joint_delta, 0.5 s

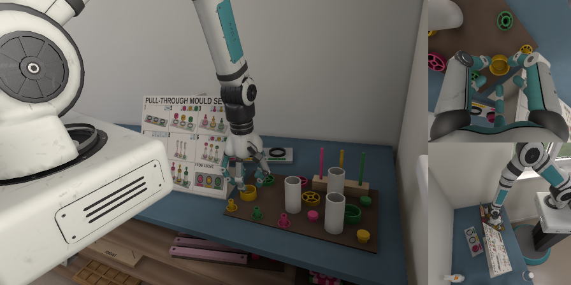R joints -6 45 118 0 17 -88, 489 47 66, 0 0 -100, -7 100 0, 57, tips 0 -36 146, 34 -11 146, 21 30 146, -22 30 147, -35 -11 146. Torso joints 684. Base. Camera -2 -375 495, 61 67 -42, 68 -72 -13

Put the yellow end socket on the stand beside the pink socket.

R500553477500470500500t500501500i500500500m500500500r500500500l501500500
